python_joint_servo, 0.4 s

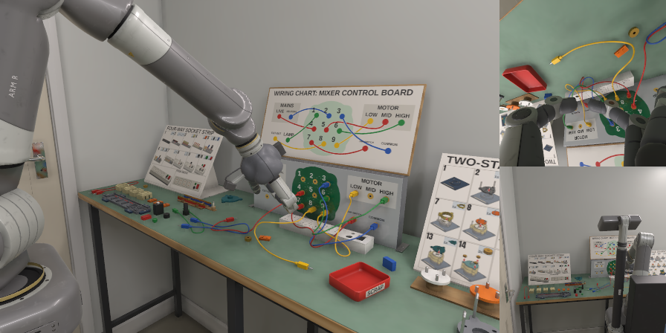R joints 38 10 29 118 -24 24 -69, 634 -124 144, 53 -13 -84, 37 92 9, 16, tips 0 -21 158, 30 125 157, 0 19 160, -30 125 157. Torso joints 669. Base. Camera 47 -651 416, 65 73 -22, 75 -66 -1
arm.servo_j([0.666, 0.173, 0.504, 2.061, -0.425, 0.427, -1.199])
arm.gripper.move(0.016)
arm.move_thumb(0.000, -0.021, 0.158)
arm.move_index(0.030, 0.125, 0.157)
arm.move_middle(0.000, 0.019, 0.160)
arm.move_ring(-0.030, 0.125, 0.157)
torso.move(0.669)
base.move(0.000, 0.000, 0.000)

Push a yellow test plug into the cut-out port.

arm.servo_j([0.417, 0.181, 0.305, 2.052, -0.770, 0.522, -0.601])
arm.move_middle(0.000, 0.018, 0.160)
arm.move_ring(-0.030, 0.126, 0.156)
